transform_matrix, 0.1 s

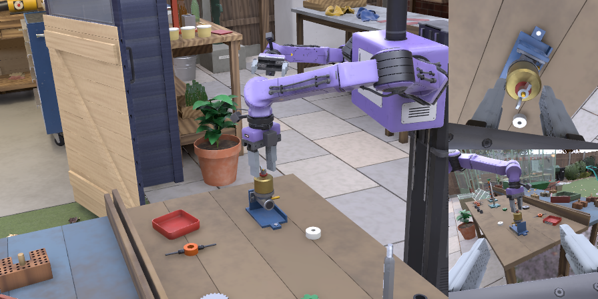R 397 -253 1060, 33 94 -7, 94 -33 11, 94. L 537 276 924, -1 0 -100, -89 -46 0, 46. Camera 822 1690 1543, -12 -93 -36, -99 15 -6
right matrix: -0.081 0.939 0.334 0.397 0.102 -0.325 0.940 -0.253 0.992 0.110 -0.069 1.060; gripper: 0.094
left matrix: 0.457 -0.890 -0.007 0.537 -0.890 -0.457 0.003 0.276 -0.006 0.005 -1.000 0.924; gripper: 0.046

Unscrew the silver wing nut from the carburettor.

left matrix: 0.454 -0.891 -0.007 0.537 -0.891 -0.454 0.003 0.276 -0.006 0.005 -1.000 0.925; gripper: 0.006
